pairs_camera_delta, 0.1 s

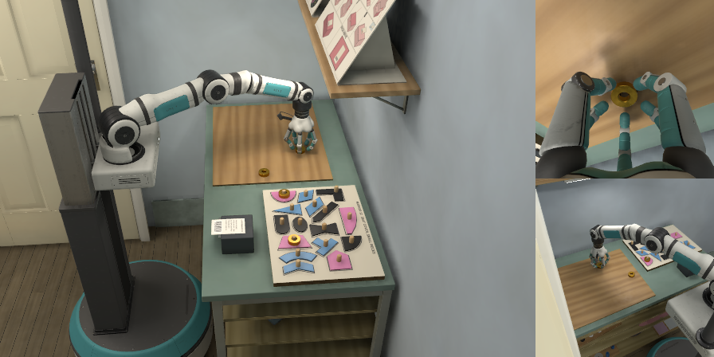R 140 -139 2371, 1 80 60, 99 -10 12, 54, tips 0 -34 147, 33 -11 146, 21 28 147, -21 29 146, -34 -11 146. Base. Camera 1353, -1 -80 -60

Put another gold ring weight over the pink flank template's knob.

position x=-1 y=+8 z=+6 rotation rx=+0.0 ry=+0.0 rz=-0.1 grip=-7 thumb thumb_x=+0 thumb_y=+5 thumb_z=+0 index index_x=-4 index_y=+1 index_z=+0 middle middle_x=-3 middle_y=-4 middle_z=+0 ring ring_x=+2 ring_y=-3 ring_z=+0 little little_x=+4 little_y=+1 little_z=+0
